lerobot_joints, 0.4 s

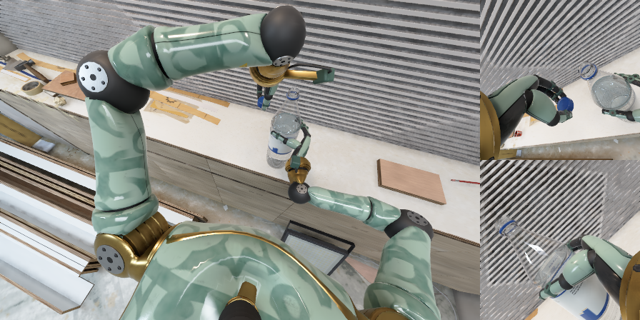R joints 72 31 82 120 -24 78 7, 475 2 1110, 63 78 0, 78 -63 0, 81, tips 10 -7 104, 17 87 105, 2 86 105. L joints 135 17 76 85 95 92 -95, 441 77 1213, 0 -1 -100, -92 -38 0, 23, tips 12 -23 104, 20 -58 105, 4 -57 105. Torso joints 762. Camera 122 24 1485, 46 17 -87, 34 -94 0
{"right_j1.pos": 71.8, "right_j2.pos": 30.8, "right_j3.pos": 82.3, "right_j4.pos": 120.3, "right_j5.pos": -23.9, "right_j6.pos": 78.1, "right_j7.pos": 6.6, "right_grip.pos": 100, "right_thumb_x.pos": 9.8, "right_thumb_y.pos": -6.9, "right_thumb_z.pos": 103.8, "right_index_x.pos": 16.6, "right_index_y.pos": 87.1, "right_index_z.pos": 104.8, "right_middle_x.pos": 1.7, "right_middle_y.pos": 85.6, "right_middle_z.pos": 105.0, "left_j1.pos": 135.2, "left_j2.pos": 17.5, "left_j3.pos": 76.4, "left_j4.pos": 85.3, "left_j5.pos": 95.2, "left_j6.pos": 92.3, "left_j7.pos": -95.5, "left_grip.pos": 28, "left_thumb_x.pos": 12.3, "left_thumb_y.pos": -22.5, "left_thumb_z.pos": 104.0, "left_index_x.pos": 20.3, "left_index_y.pos": -58.0, "left_index_z.pos": 104.9, "left_middle_x.pos": 4.1, "left_middle_y.pos": -57.4, "left_middle_z.pos": 104.9, "t1.pos": 762.1}

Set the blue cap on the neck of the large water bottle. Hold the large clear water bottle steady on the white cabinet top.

{"right_j1.pos": 68.8, "right_j2.pos": 30.8, "right_j3.pos": 82.5, "right_j4.pos": 119.3, "right_j5.pos": -26.9, "right_j6.pos": 77.4, "right_j7.pos": 6.7, "right_grip.pos": 81, "right_thumb_x.pos": 18.1, "right_thumb_y.pos": 38.5, "right_thumb_z.pos": 102.5, "right_index_x.pos": 17.0, "right_index_y.pos": 56.4, "right_index_z.pos": 107.7, "right_middle_x.pos": 3.3, "right_middle_y.pos": 63.2, "right_middle_z.pos": 103.2, "left_j1.pos": 136.9, "left_j2.pos": 4.5, "left_j3.pos": 77.6, "left_j4.pos": 65.5, "left_j5.pos": 98.4, "left_j6.pos": 98.9, "left_j7.pos": -98.5, "left_grip.pos": 9, "left_thumb_x.pos": 16.1, "left_thumb_y.pos": -54.6, "left_thumb_z.pos": 89.0, "left_index_x.pos": 17.7, "left_index_y.pos": -39.6, "left_index_z.pos": 98.2, "left_middle_x.pos": 4.3, "left_middle_y.pos": -40.8, "left_middle_z.pos": 97.9, "t1.pos": 762.5}
